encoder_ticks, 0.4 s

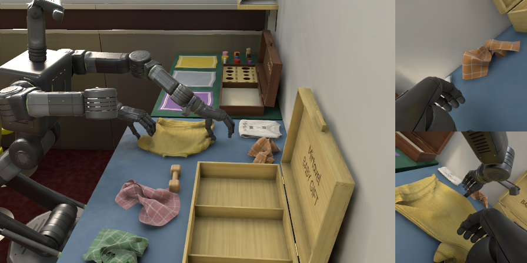R joints 108 15 -110 130 -145 99 -60, 438 -8 838, 32 0 -95, 95 0 32, 47, tips 15 16 124, 21 78 125, 4 78 125, -13 78 122, -28 80 109. L joints 99 4 -102 56 46 -53 72, 743 -10 837, 27 0 -96, -96 1 -27, 47, tips 15 -16 124, 21 -78 126, 4 -77 125, -12 -78 122, -28 -80 109. Torso joints 181. Base. Camera 767 -1340 1561, -8 88 -47, 100 8 -1
3274,2218,791,3532,396,3170,1364,47,15,16,124,21,78,125,4,78,125,-13,78,122,-28,80,109,3179,2095,891,2684,2574,1443,2869,47,15,-16,124,21,-78,126,4,-77,125,-12,-78,122,-28,-80,109,181,0,0,2048

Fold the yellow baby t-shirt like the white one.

3288,2205,755,3527,393,3151,1395,47,15,16,124,21,78,125,4,78,125,-13,78,122,-27,80,109,3170,2095,886,2686,2562,1447,2882,46,15,-16,124,21,-78,125,4,-77,125,-12,-78,122,-28,-80,109,180,0,0,2048
